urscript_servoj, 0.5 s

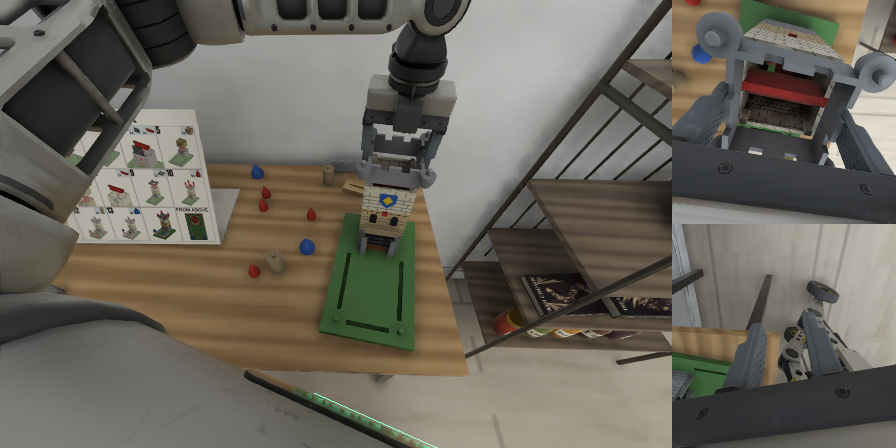R joints 52 86 -43 132 -86 99 100, 300 -330 240, 0 0 -100, -81 -58 0, 33. L joints 100 20 -95 86 100 -89 74, 469 50 254, 0 0 -100, 15 -99 0, 88. Torso joints 461. Base. Head 20 53. Camera 110 26 526, 57 21 -79, 34 -94 0
servoj([0.9059, 1.5018, -0.7478, 2.3060, -1.4949, 1.7194, 1.7378]) # right
rq_move(178) # right
servoj([1.7499, 0.3461, -1.6600, 1.5033, 1.7396, -1.5546, 1.2989]) # left
rq_move(52) # left
set_torso([0.461])
set_base([0.000, 0.000, 0.0000])
set_head([0.3495, 0.9184])

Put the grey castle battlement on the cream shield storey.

servoj([0.9059, 1.5003, -0.7480, 2.3049, -1.4956, 1.7202, 1.7375]) # right
servoj([1.7272, 0.3422, -1.6697, 1.4992, 1.7253, -1.5408, 1.3032]) # left
rq_move(75) # left
set_base([0.000, 0.000, -0.0001])
set_head([0.3465, 0.9186])
